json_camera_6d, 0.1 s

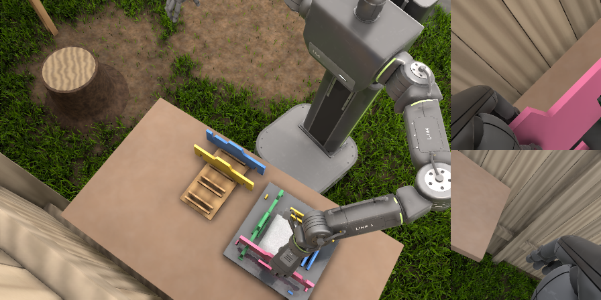R -129 -455 1235, 0 39 92, -77 58 -25, 81, tips 13 -10 103, 18 89 104, 3 90 105, -11 90 102, -24 88 86. L 141 316 1067, -6 36 93, 67 -68 31, 4, tips 13 -29 105, 17 -46 106, 3 -46 105, -11 -44 102, -23 -43 91. Base. Camera 1249, 0 -39 -92
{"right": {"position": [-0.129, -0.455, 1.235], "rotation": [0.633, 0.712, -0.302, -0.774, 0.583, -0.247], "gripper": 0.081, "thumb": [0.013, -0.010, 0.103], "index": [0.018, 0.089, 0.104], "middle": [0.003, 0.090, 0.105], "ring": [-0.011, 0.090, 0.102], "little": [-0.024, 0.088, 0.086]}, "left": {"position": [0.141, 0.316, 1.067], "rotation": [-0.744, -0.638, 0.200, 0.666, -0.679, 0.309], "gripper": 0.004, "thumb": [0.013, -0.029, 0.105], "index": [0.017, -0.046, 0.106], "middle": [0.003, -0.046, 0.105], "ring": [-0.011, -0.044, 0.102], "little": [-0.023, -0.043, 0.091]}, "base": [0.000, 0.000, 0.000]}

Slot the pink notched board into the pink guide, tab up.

{"right": {"position": [-0.130, -0.455, 1.236], "rotation": [0.633, 0.712, -0.304, -0.774, 0.583, -0.247], "gripper": 0.081, "thumb": [0.013, -0.010, 0.103], "index": [0.018, 0.089, 0.104], "middle": [0.003, 0.090, 0.105], "ring": [-0.011, 0.090, 0.102], "little": [-0.024, 0.088, 0.086]}, "left": {"position": [0.141, 0.323, 1.084], "rotation": [-0.743, -0.639, 0.198, 0.666, -0.678, 0.312], "gripper": 0.000, "thumb": [0.012, -0.044, 0.100], "index": [0.017, -0.037, 0.103], "middle": [0.003, -0.043, 0.103], "ring": [-0.010, -0.042, 0.101], "little": [-0.023, -0.042, 0.091]}, "base": [0.000, 0.000, 0.000]}
